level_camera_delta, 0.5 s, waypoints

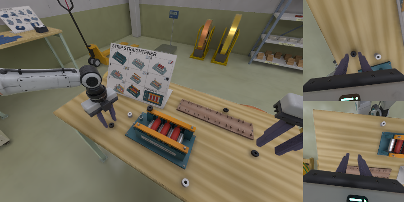R 353 340 146, -1 100 0, -84 -1 54, 35. L -204 477 325, -1 100 0, 65 1 76, 39. Base. Camera 517, 0 72 70, 100 0 0

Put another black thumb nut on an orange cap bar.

R500500500 L500526501500500500500 B500500500
